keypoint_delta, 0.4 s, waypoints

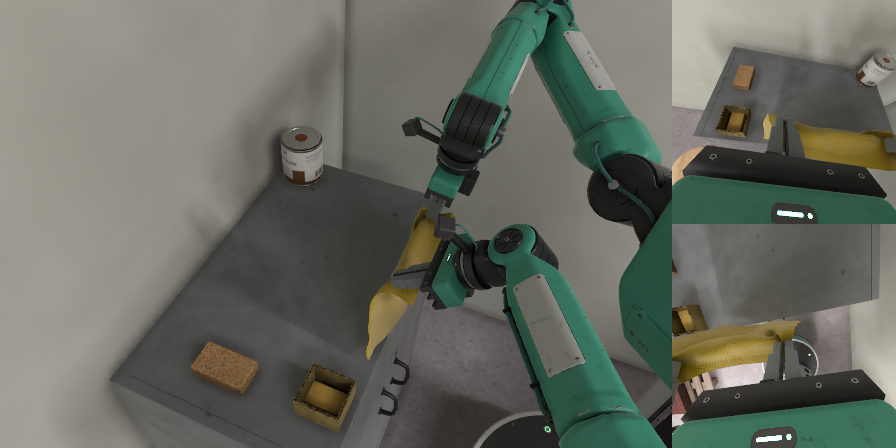R 184 650 666, -13 99 7, 42 0 91, 4. L 109 649 507, -69 64 33, 43 0 90, 4. Camera 1794, 0 72 70, 100 -1 0

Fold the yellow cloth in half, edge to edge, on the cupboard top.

R478542510502500502498500493 L479543509501500505497500496
